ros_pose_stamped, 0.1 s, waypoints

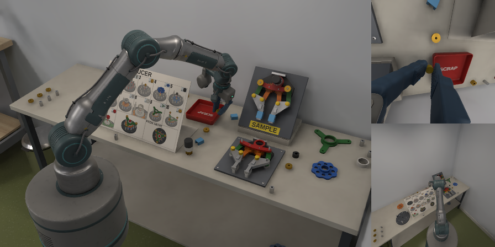R 659 -155 939, 8 24 -97, 3 97 24, 15. Base. Camera -472 -1033 1911, 59 56 -59, 66 -75 -5
pose: {position: {x: 0.6590, y: -0.1550, z: 0.9386}, orientation: {x: 0.021, y: 0.992, z: 0.122, w: 0.039}}
gripper: {position: 0.0151}
base: {forward: 0.0000, left: 0.0000, turn_left: 0.000}

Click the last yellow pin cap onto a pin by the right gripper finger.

pose: {position: {x: 0.6469, y: -0.1935, z: 0.9384}, orientation: {x: 0.053, y: 0.991, z: 0.118, w: 0.042}}
gripper: {position: 0.0113}
base: {forward: -0.0001, left: 0.0008, turn_left: 0.000}
